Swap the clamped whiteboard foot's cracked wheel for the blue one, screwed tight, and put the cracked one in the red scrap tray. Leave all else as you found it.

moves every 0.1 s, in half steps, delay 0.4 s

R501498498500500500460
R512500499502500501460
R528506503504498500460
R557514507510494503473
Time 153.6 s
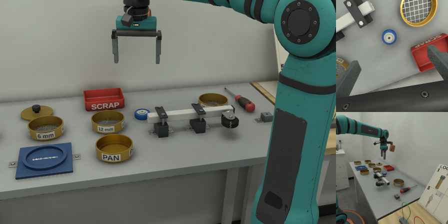C527 R482595516500600500400500499110

R587524512516492504500
R612530516520490504500
R626534519525488504500
R629536521525488504500
R629538521525488504500
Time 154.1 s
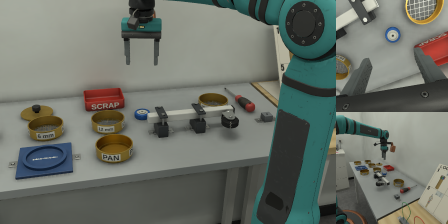C527 R489597517499600504400499496062

R629538521526488502500
R629538521526488502500
R629538521526488502500
R629536521525488504500
R629536521526488502500
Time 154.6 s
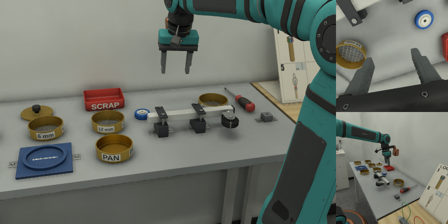C527 R515606521494598521401497487062

R628536520526488502500
R628536520526488502500
R629536521526488502500
R628536520523488503500
R625536520523490503500
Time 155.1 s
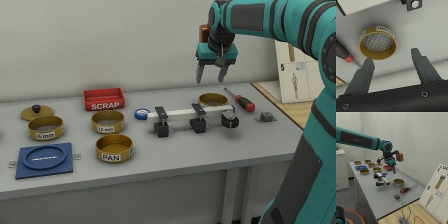C527 R542614526489592537403497478062

R606530517521490502500
R584522512518494500500
R554512506512496499500
hold
hold
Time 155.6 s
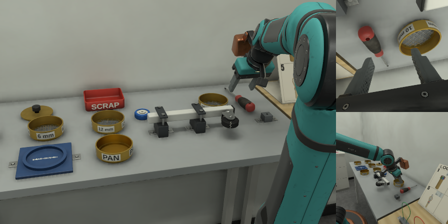C527 R568622531482584551405498469062

hold
hold
hold
hold
hold
hold
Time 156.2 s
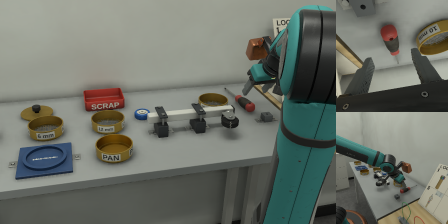C527 R575623532481582554406500467062

R496510507500500500494
R492528519
R489552535500502500500
R486570544
R483570545500502500500
R486562540
R490542528
R493528517
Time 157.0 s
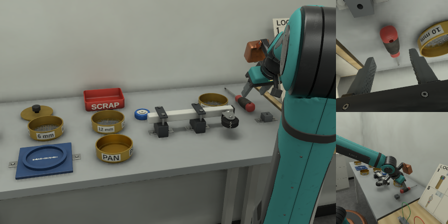C527 R574629535481582554405500467056

R496514507
hold
hold
hold
R500496500500500500460
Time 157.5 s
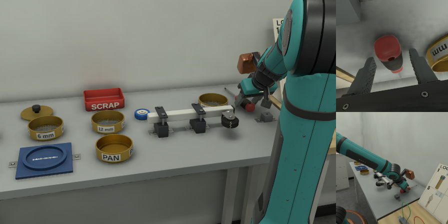C527 R571640543482582554405500468056

R500498500500500500460
R500498500500500500460
R499498497500500500467
R499496497
R499488497
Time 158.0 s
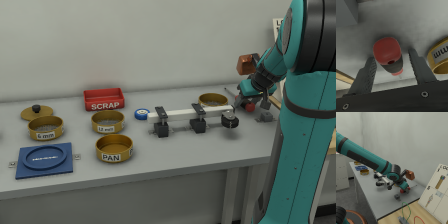C527 R571641543481582554405500468033

R501476498
R503456495499498497500
R504440488497496494500
R509428475491490486500
R514426460486486479500
R518426448482480475500
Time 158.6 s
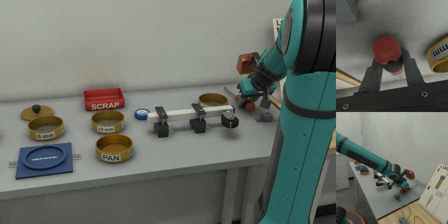C527 R571639543482582554405500468033

R516426443479476471500
R515426442477474467500
R511426445475474466500
R510426447475476466500
R506426449475476466500
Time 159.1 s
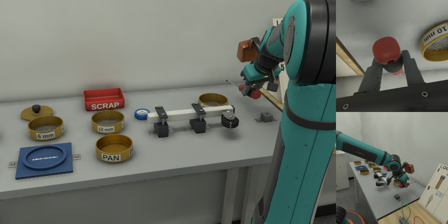C527 R573624536488588546409508459033

R504426450477474467500
R498426452477474467500
R495430454477474467500
R492434455475474466500
R488442458475474466500
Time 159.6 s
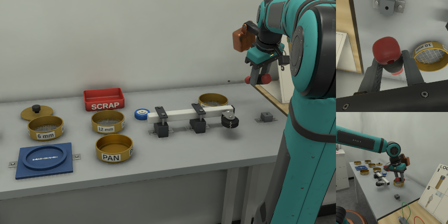C527 R576609525503596528422520441033

R486448459475474466500
R482456461477474467500
R478462459477474467500
R476466460475474466500
R471466460475474466500
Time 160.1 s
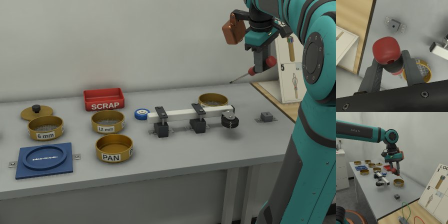C527 R575596516523596514441525423033

R468468463475474466500
R465472464477476467500
R463476463477476467500
R461480462475476466500
R458482460475474466500
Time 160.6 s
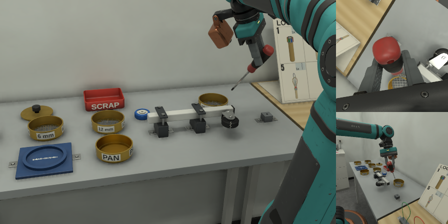C527 R570588508545589504463523410033

R456484459477474467500
R454488458477476467500
R456492459477478470500
R463496467480482474500
R472496476485486481500
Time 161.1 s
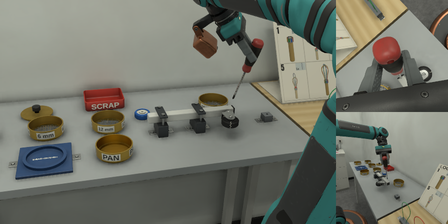C527 R562583500565576500485512402033

R485498485
R493498492
hold
hold
R494510499
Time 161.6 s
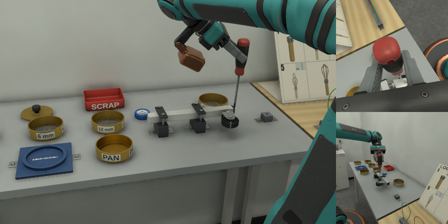C527 R554582493579562501501500400033

R489522499501502503500
R489524499
R494518499
R499514497
R499512497
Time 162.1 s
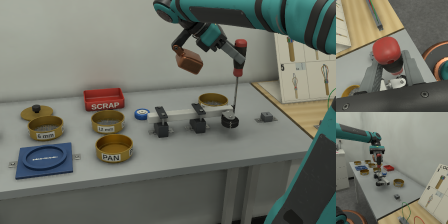C527 R553583492579561501501499400033

R499514497
R499512497
R501512498
R501510498500498500500
R501508498500486500500
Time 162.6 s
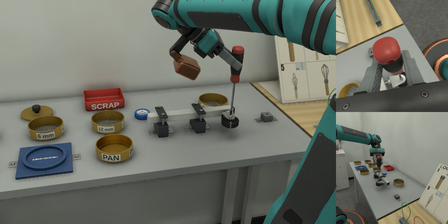C527 R552587493578562500501500400033

R500508500499470502500
R502508501499458502500
R502508501499454502500
R502508501499454502500
R501508503499452502500
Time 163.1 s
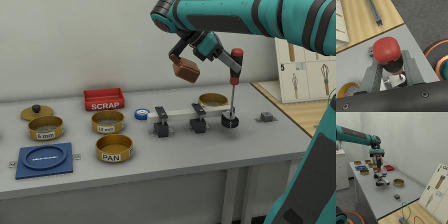C527 R552588493579561505507500400033

R501508503499452502500
R501508503499452502500
R501508503497452501500
R499508502497452501500
R499508502497452501500
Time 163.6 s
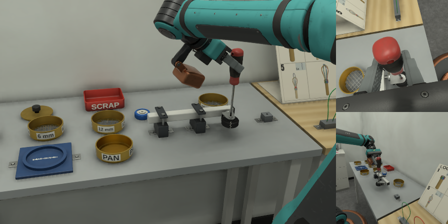C527 R552588493573561531539500408033

R499508502497452501500
R499508502497452501500
R499506502497454501500
R499506502496454498500
R496508503496454498500
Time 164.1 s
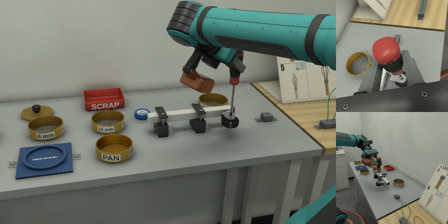C527 R551588493558561554568501427033

R497508501496454498500
R497508501496456498500
R499508502496468498500
R499506502
R499502502
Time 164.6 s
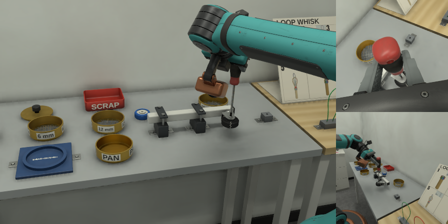C527 R551588494536561570589501453033

R499494502
R501482503
R502470505
R503466508
R503470511
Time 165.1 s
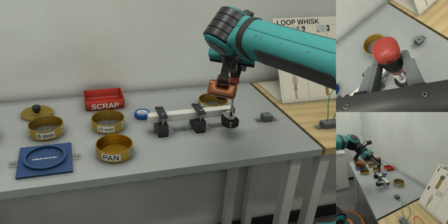C527 R551588494526562574594501466033

R503480508
hold
hold
hold
hold
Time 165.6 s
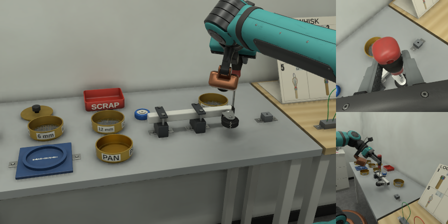C527 R552583495527562574594500466033

hold
R497498501
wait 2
R505500507500504504500
R514500516500510509500
R527500530500520518500
R537500542500526525500
R545504548501532532500
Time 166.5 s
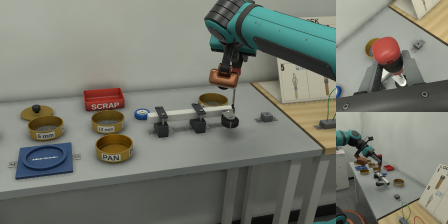C527 R551582496527562574594500466033

R548506550501534532500
R549508548501534532500
R548508546501534532500
R547512543500534534500
R546516542500536534500
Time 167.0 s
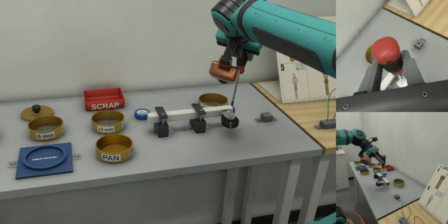C527 R558583503527567569586515452033

R545518539500534534500
R541518538501534532500
R540520535501534532500
R537520533501534532500
R534522534500536534500
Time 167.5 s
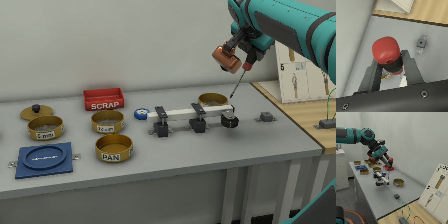C527 R568586513527574562565534432033

R531524532500534534500
R529526531500534534500
R526528527501534532500
R523530526501534532500
R520532522500534534500
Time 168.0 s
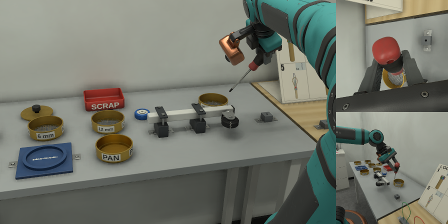C527 R576591521522580556536547419033

R517536520500534534500
R514538516500534534500
R508542515500534534500
R506544514500534534500
R501546514500534534500
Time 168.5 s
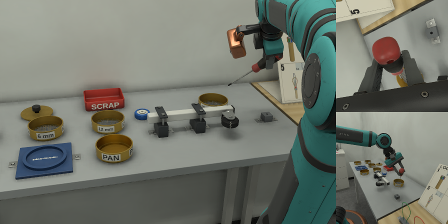C527 R581598527515585551502551414033

R500546513500534534500
R495544513500534534500
R493544514500534534500
R490542515500534534500
R485544515502534535500
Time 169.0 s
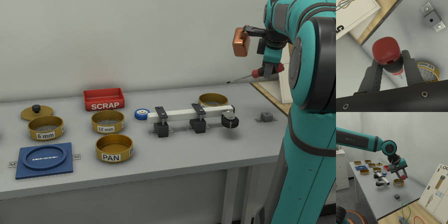C527 R583607531506587548468547418033

R482542518503534533500
R480540517501534532500
R476538519500534534500
R475538521500534534500
R472538524502534535500
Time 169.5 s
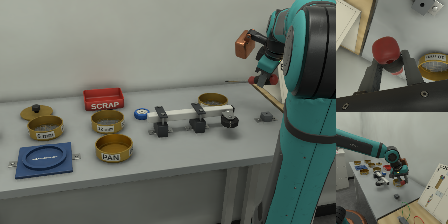C527 R581617534496588548438535430033

R470536523500534534500
R467534523501532532500
R469534524500530530500
R476542519501524523500
R485548512501516516500
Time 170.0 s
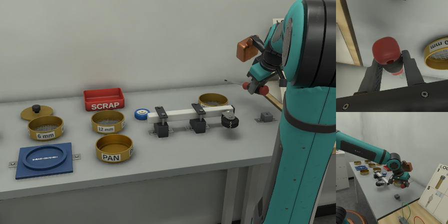C527 R576626539487585550416517449033

R491550504502508510500
R495542502
R498530499
R499516497
R501506498
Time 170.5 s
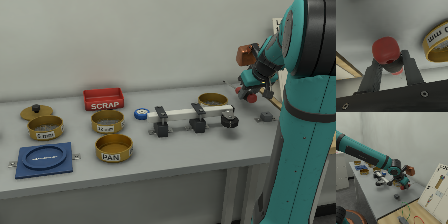C527 R571635543481583553406501466033

R501502498500500500510
R501500498500500500508
hold
hold
hold
